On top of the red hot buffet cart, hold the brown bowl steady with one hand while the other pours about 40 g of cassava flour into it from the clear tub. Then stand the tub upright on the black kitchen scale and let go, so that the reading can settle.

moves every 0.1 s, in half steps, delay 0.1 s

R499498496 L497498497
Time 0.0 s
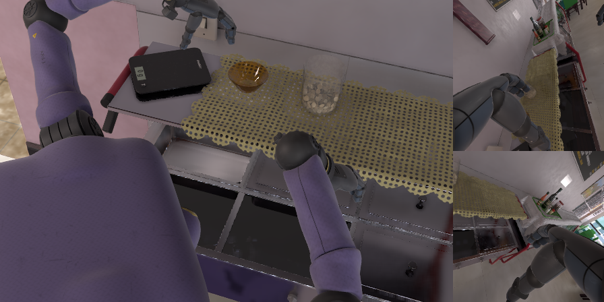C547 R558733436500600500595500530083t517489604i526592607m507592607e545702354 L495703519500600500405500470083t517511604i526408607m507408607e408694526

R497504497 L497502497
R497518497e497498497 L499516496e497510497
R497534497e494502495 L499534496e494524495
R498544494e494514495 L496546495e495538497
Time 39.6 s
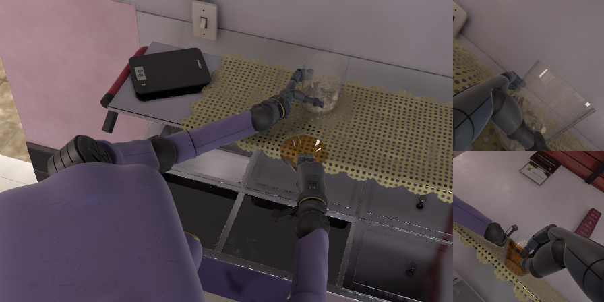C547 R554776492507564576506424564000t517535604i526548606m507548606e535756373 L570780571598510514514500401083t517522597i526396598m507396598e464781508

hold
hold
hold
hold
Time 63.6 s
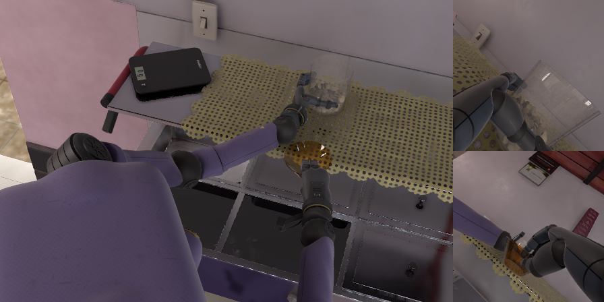C547 R556776487507565576506424564000t517536605i526549606m507549606e537756368 L575780570591510540540500408083t516521599i526399601m507399601e480780494

Lt500497501i500503501m500502500
Lt500492503i500507502m500503501
Lt501485505i500513503m500506502
Lt501484505i500513503m500506502
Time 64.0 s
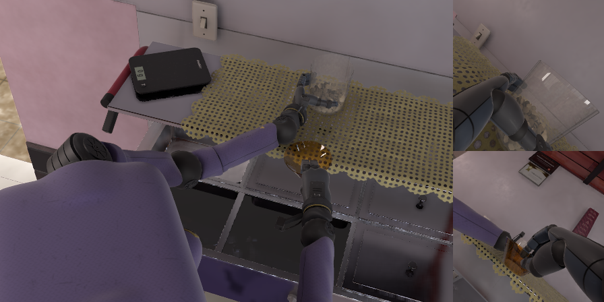C547 R556776487507564576506424564000t517536605i526549606m507549606e537756368 L575780570591510540540500408083t516518600i526401602m507401602e480780494

Lt501483505i500513503m500507502
Li500513503
hold
hold
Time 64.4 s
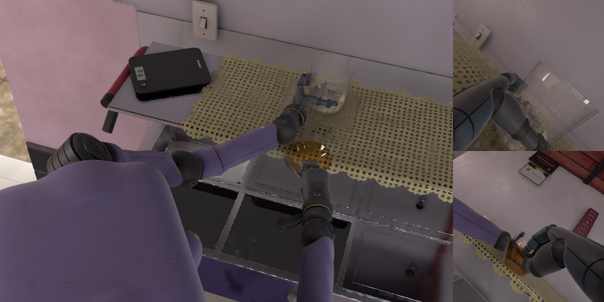C547 R556776487507564576506424564000t517536605i526549606m507549606e537756368 L575780570591510540540500408083t517516601i526403603m507403603e480780494

Li500513503
hold
hold
Lt500490503i500508502m500504501
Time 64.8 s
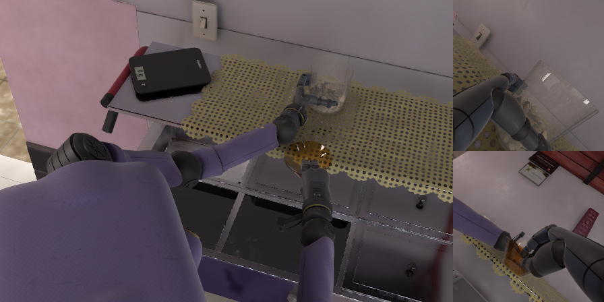C547 R556776487507564576506424564000t517536605i526549606m507549606e537756368 L575780570591510540540500408083t517516601i526403603m507403603e480780494

Lt500498500i500501500m500501500
Lt500502499i500498499m500498499
Lt501504498i500496497m500496497
Lt500507495i500492494m500492494
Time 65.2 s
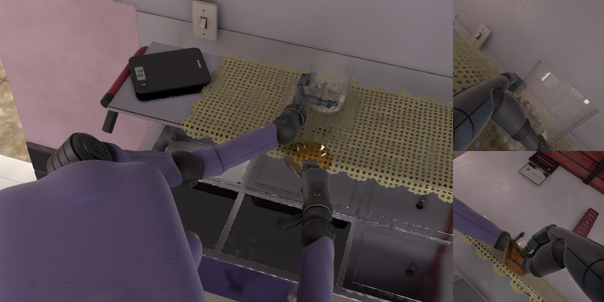C547 R556776487507564576506424564000t517536605i526549606m507549606e537756368 L575780570591510540540500408083t517517601i526401602m507401602e480780494

L496494495t499509494i500491494m500493496
Lt498506495i500494497m500495497
Lt500503497i500498499
L499496496
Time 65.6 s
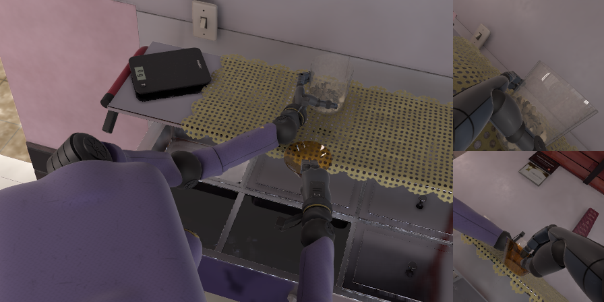C547 R556776487507564576506424564000t517536605i526549606m507549606e537756368 L575780570591510540540500408083t516525595i526393597m507393597e480780494

L501496496t501500500
L505494494t501499501
L504494493t501497502i500504502m500502501
L504496493t500498502i500502502m500502502
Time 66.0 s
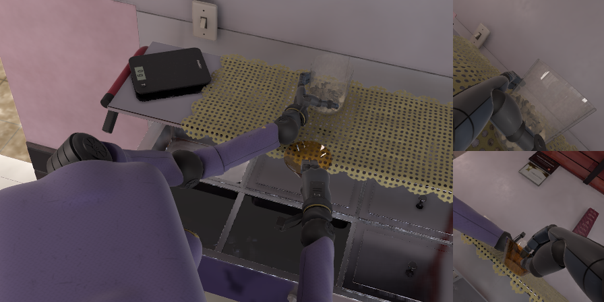C547 R556776487507564576506424564000t517536605i526549606m507549606e537756368 L576780570591510540540500408083t517525595i526393597m507393597e481779494

L501496496t500497502i500504502m500502501
Lt500491505i500508503m500503502
Lt501487506i500512503m500505501
Lt500490505i500509503
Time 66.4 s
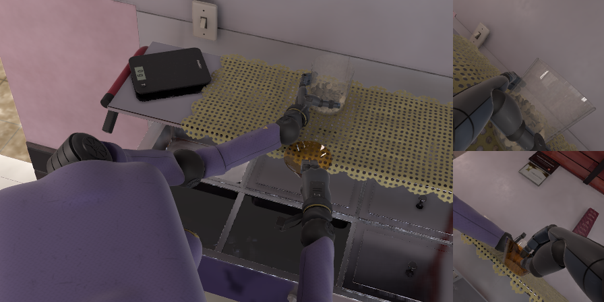C547 R556776487507564576506424564000t517536605i526549606m507549606e537756368 L577780570591510540540500408083t517520598i526397599m507397599e482778494

Lt500491504i500510503m500503501
Lt500491504i500512504m500505503
Lt500490504m500506503
L495494497t500489504i500513504m500506503
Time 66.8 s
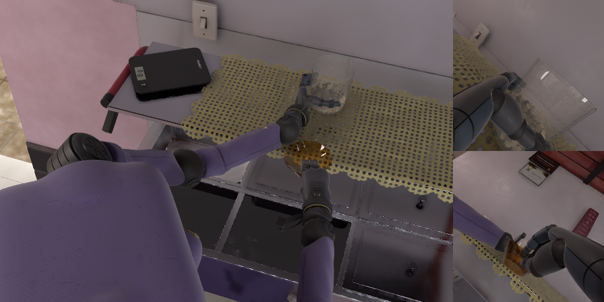C547 R556776487507564576506424564000t517536605i526549606m507549606e537756368 L577780570591510540540500408083t517516601i526400600m507400600e482778494

Lt500488504
Lt501487504i500512504m500506503
L495494497m500505502
hold
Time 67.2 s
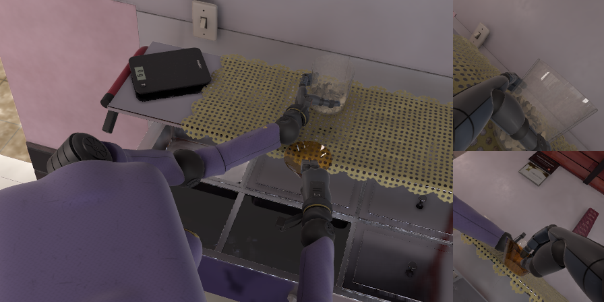C547 R556776487507564576506424564000t517536605i526549606m507549606e537756368 L577780570591510540540500408083t516516601i526401602m507401602e482778494

hold
L497494497
hold
hold
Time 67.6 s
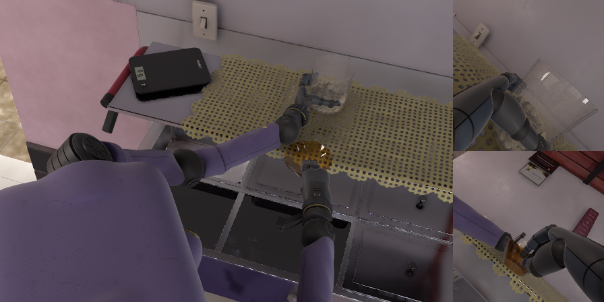C547 R556776487507564576506424564000t517536605i526549606m507549606e537756368 L576780570591510540540500408083t516515601i526402602m507402602e481778494

hold
hold
hold
L495494497
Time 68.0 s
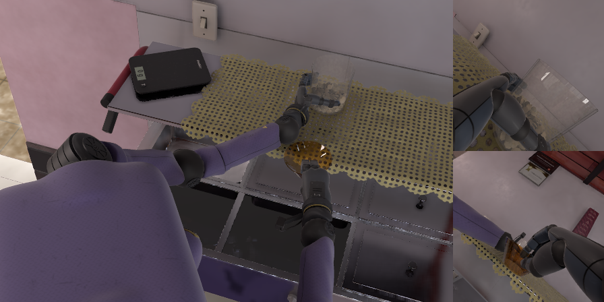C547 R556776487507564576506424564000t517536605i526549606m507549606e537756368 L576780570591510540540500408083t516516601i526402602m507402602e481778494

hold
hold
hold
hold
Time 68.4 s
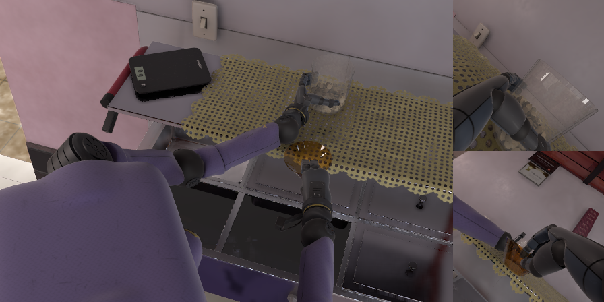C547 R556776487507565576506424564000t517536605i526549606m507549606e537756368 L576780570591510540540500408083t516516601i526402602m507402602e481778494

L496486495e506480500
L496478495e504480501
L496466495e504488501
R496500495 L496464495
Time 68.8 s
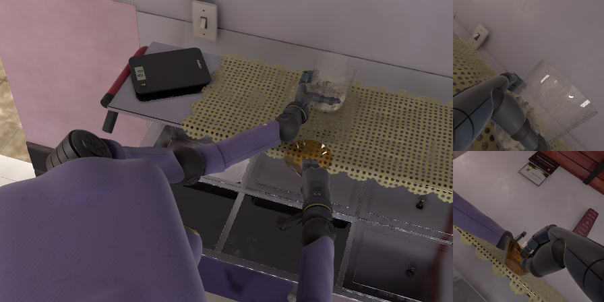C547 R556776487507564576506424564000t517536605i526549606m507549606e536755368 L576778570591510540540500408083t516516601i526402602m507402602e481776494

L499462496
L499470496
hold
L494490495
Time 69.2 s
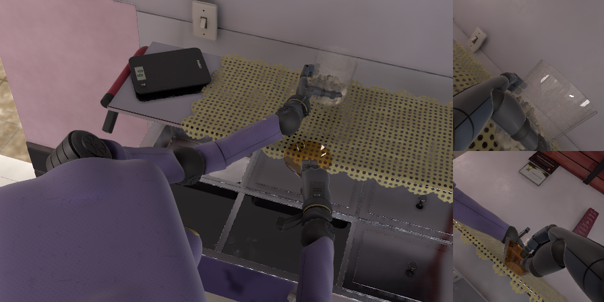C547 R556776487507565576506424564000t517536605i526549606m507549606e536755368 L576773570591510540540500408083t516515601i526402602m507402602e482776494

hold
Lt503488504
hold
hold
